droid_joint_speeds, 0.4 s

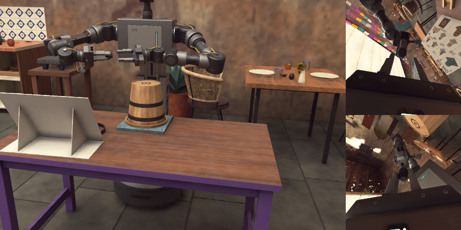R joints 76 39 -73 84 -37 68 7, 520 -100 1120, -43 90 0, -58 -27 -77, 26. L joints 67 35 -80 128 -1 -26 112, 495 -41 1119, 43 -90 0, 69 33 -64, 46. Torso joints 720. Base. Camera 2126 506 1380, -93 -15 -33, -16 99 2

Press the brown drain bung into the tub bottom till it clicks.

[0.00, 0.00, 0.00, 0.00, 0.00, 0.00, 0.00, 1.00, 0.01, -0.20, 0.01, -0.16, -0.01, -0.04, -0.04, 0.58, 0.000, 0.000, 0.000, 0.000]
